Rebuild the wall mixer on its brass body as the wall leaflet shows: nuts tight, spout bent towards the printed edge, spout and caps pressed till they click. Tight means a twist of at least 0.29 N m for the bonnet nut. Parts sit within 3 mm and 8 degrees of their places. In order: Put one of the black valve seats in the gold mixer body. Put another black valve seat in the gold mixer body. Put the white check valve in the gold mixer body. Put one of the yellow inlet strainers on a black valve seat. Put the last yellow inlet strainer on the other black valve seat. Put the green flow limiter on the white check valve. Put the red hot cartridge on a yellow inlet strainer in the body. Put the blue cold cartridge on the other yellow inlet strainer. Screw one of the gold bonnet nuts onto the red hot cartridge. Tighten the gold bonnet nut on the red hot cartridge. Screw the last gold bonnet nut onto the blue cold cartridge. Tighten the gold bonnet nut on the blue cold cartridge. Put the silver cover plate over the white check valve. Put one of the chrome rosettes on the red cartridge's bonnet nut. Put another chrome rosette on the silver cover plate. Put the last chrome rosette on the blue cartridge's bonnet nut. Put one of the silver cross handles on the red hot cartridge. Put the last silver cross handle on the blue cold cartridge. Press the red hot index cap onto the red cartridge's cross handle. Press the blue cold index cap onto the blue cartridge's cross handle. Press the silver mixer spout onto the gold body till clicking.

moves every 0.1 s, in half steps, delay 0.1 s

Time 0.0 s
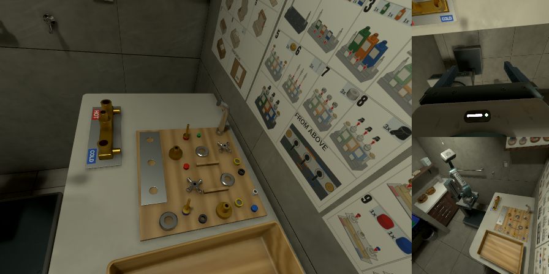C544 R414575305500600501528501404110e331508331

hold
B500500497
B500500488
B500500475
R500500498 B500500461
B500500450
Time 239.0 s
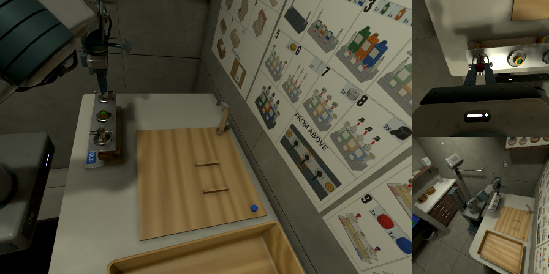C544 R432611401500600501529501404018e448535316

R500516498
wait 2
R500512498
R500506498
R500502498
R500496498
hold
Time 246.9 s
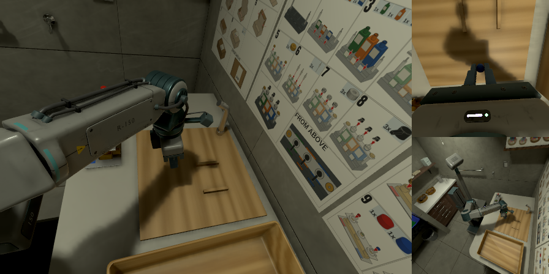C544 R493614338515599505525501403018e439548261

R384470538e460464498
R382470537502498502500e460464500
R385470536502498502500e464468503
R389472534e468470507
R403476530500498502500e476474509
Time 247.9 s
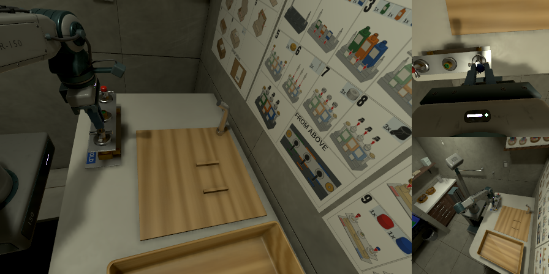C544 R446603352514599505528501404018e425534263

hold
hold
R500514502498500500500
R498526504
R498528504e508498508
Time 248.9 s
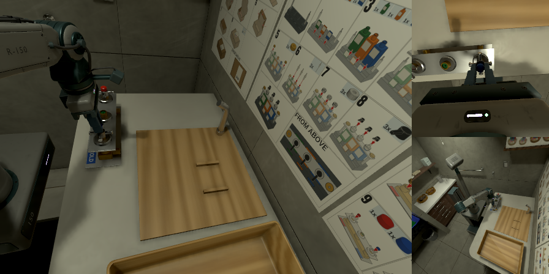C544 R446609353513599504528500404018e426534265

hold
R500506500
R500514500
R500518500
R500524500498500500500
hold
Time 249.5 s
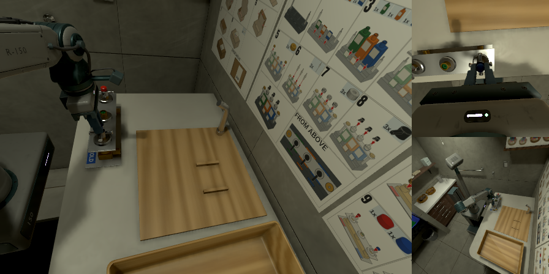C544 R446611353514599505528500404018e426533266

hold
R496508500
R496504500
R496500500
R496496500e504506496
Re504506496
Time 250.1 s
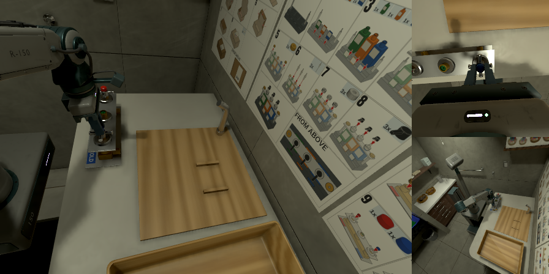C544 R446611353514599504528500404018e426534266

hold
hold
R496498500
R496500500500500500511
hold
hold
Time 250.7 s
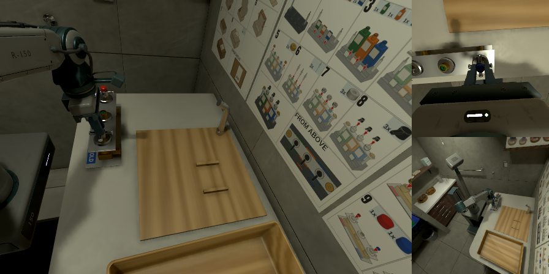C544 R446611353514599504528500404029e426534266

hold
R500496500
R500478500
R502456500500500500512
R508436502e494500494
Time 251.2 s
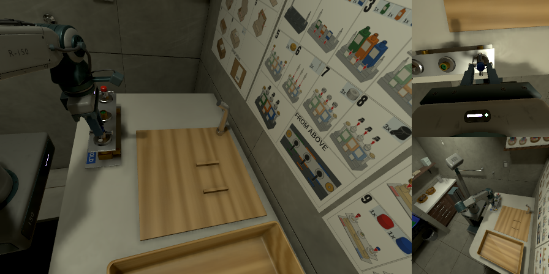C544 R446607353514599504528500404041e425533265

R514426505500500502506e500500498
R516434505e500496502
R510452504e498494506
R506476502
hold
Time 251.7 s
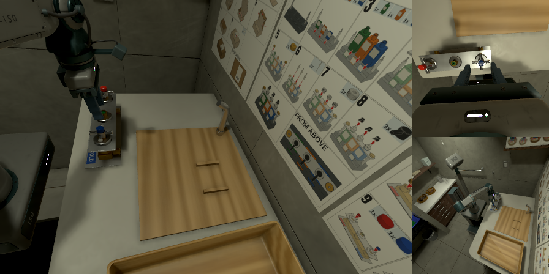C544 R448593354513599504528500404047e425533265

hold
hold
hold
R500498500
R502492498500500498500
R504484498500502498500e482488499
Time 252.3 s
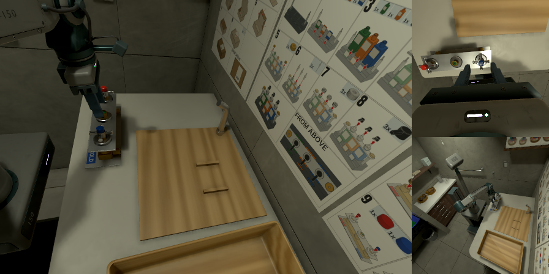C544 R449591354514599504528500404047e424533265

R506478496502504496500e470482501
R506470496502504494500e460478502
R508464496502506492500e454474504
R510458498502506492500e448470510
R512452498502506492500e439466514
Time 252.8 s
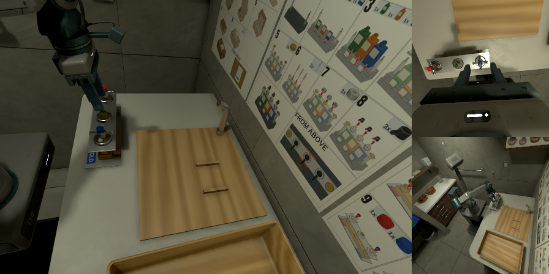C544 R451582353520598505524500403047e414526266

R512448498502506490500e433464521
R510448502500506488500e431462529
R510448508498506488500e430462539
R511448514498506490500e432462549
R513452519498504490500e434464557
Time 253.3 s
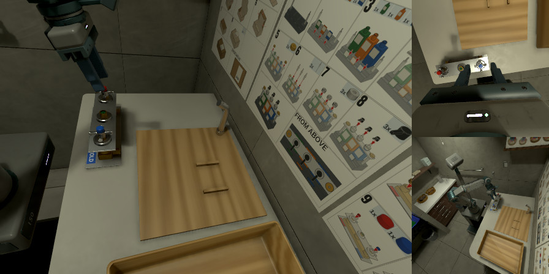C544 R454570355528596504519498402047e396517275

R517456523496504490500e439466566
R521464529496502492500e449470576
R525472535494502494500e459474582
R531482537494502494500e471478587
R536490539494500496500e483482587
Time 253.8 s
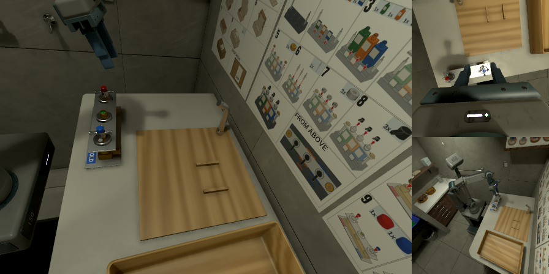C544 R460562363535594499516493402047e383509295

R542500540494498498500e497486588
R548510540496498502500e511492586
R555520538496498504500e523498583
R559528534498498504500
R561534530498498506500
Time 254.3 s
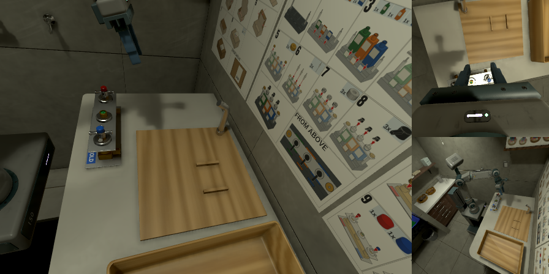C544 R473566373533594496518490402047e387507317

R563538524500498508500e550510560
R565542519502498508500e554512548
R566546511504500508500e559514538
R560546508506500508500e555516532
R554542506506500506500e553516524
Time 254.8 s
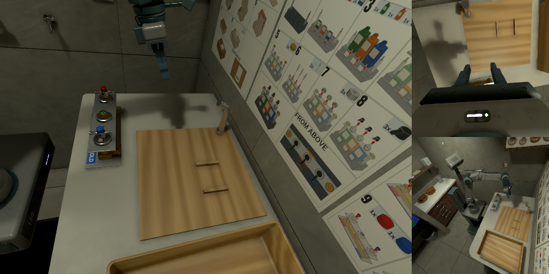C544 R489577378525597498519493402047e401511331

R550538500506498506500e549516516
R544536496506500506500e546516510
R538530495506500506500e540514508
R530524497504500504500e532512505
R524518497504500502500e524508501
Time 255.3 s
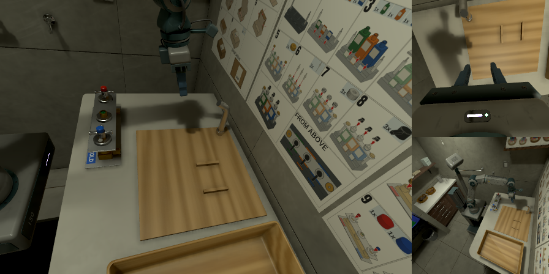C544 R501585378520598502520498402047e413515334

R514514499
R508506498
hold
hold
R518502507
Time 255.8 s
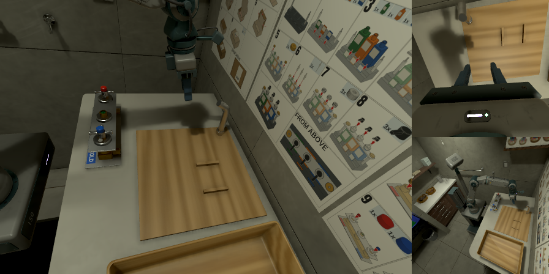C544 R503587377519598504520500402047e415516334

R539504518
R569508531500502500500
R589508539
R604510548500504498500
R612512552500504498500
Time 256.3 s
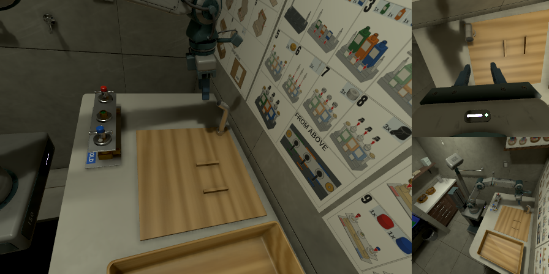C544 R521589386519598503518500402047e432527343

R600512548
R583510539500502498500
R557514526
R533526515
R516524507
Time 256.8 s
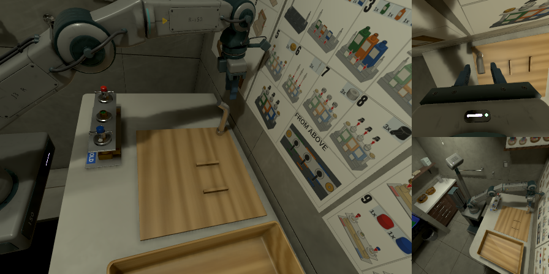C544 R540594394520598503516500401047e451552353

hold
hold
R500502500
R502520500502496500500
R502540500502490502500
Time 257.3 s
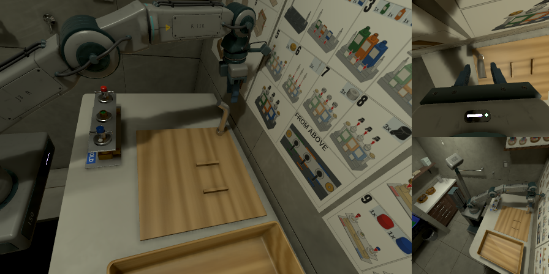C544 R541597395520598504517500402047e452552353

R502558500502490502500
R502564500502492500500
R502560500502494500500
R500550500
R502538500
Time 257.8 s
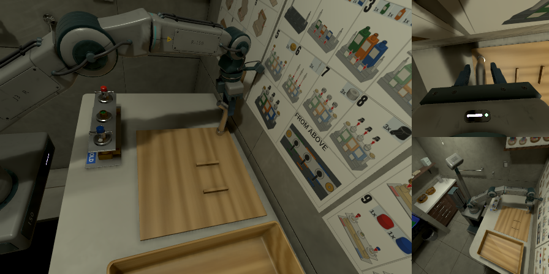C544 R541612395519598507524502403047e452551351

R500522500
R500508498
R500502498
hold
R500500500500500500467
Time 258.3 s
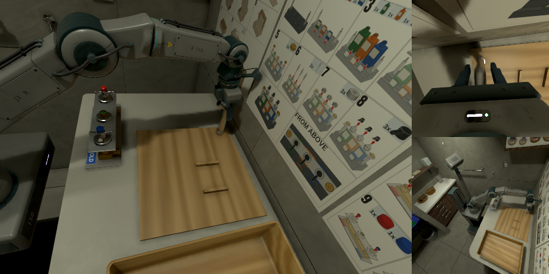C544 R541615395519598507524502403047e452551351

hold
hold
hold
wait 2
R500480500
R494460498
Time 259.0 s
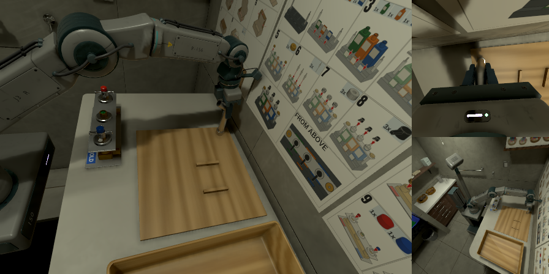C544 R541614395519598506524502403024e452551351

R470446493
R440448488
R407456484
R383468479
R373474477500498500500
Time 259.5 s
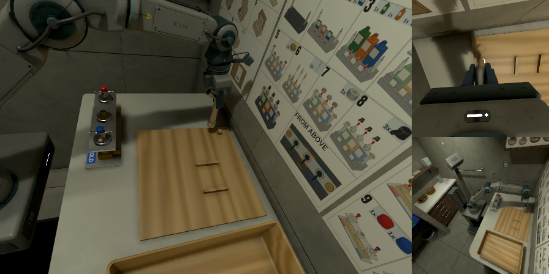C544 R524602392519598507524502403024e436531346

R371474477500498502500
R373476477
R373476477500498502500
R373476477
R371474477500498502500
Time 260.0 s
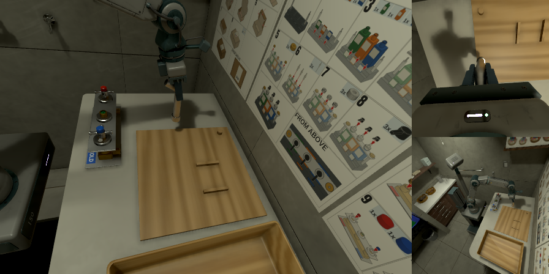C544 R490596385519598507526502403024e409513333

R371476479
R373476479
R373474479500498502500
R377474479
R389478484
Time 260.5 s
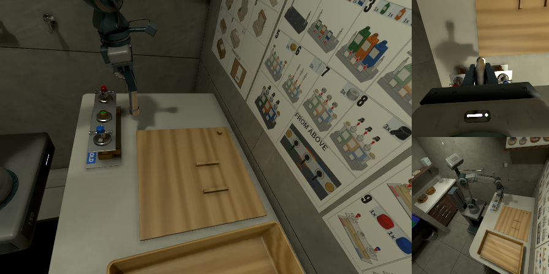C544 R457590379519598507527502404024e384507317

R408482486
R432486489500498502500
R454490494
R476494497
hold
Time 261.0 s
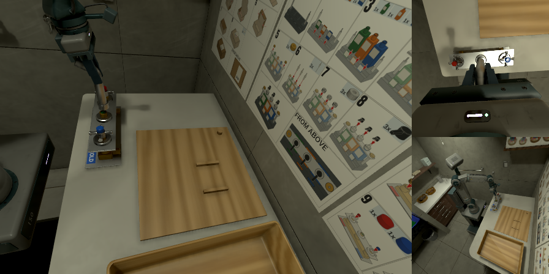C544 R440587377519598508528502404024e373508307

hold
hold
hold
R500510504498502500500
R498522506496504500500
R498526506
